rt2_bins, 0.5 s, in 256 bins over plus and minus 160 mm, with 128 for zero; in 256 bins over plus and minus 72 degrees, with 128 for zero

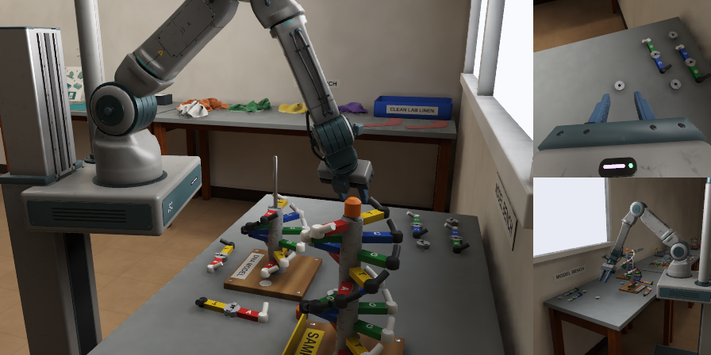R 570 78 896, 25 58 -77, 92 -40 0, 43. Base. Camera 489 -999 1253, -11 95 -28, 99 11 -1

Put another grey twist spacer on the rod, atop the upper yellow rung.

0 140 171 89 129 127 124 154 128 128 128
